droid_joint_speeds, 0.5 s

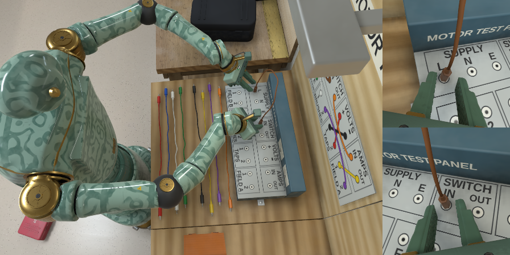R joints 91 4 -101 59 68 -48 62, 700 41 85, 63 28 -73, 42 -91 0, 26. L joints 88 40 -94 78 76 -41 35, 700 204 87, 63 -29 -72, -42 -91 -1, 26. Torso joints 283. Base. Camera 513 -391 1109, -5 39 -92, 100 -6 -8

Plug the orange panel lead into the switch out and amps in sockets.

[0.42, 0.33, -0.04, 0.77, 0.58, -0.63, -0.04, 0.76, 0.40, 0.32, -0.07, 0.59, 0.42, -0.72, -0.07, 0.76, -0.002, 0.000, 0.000, 0.000]
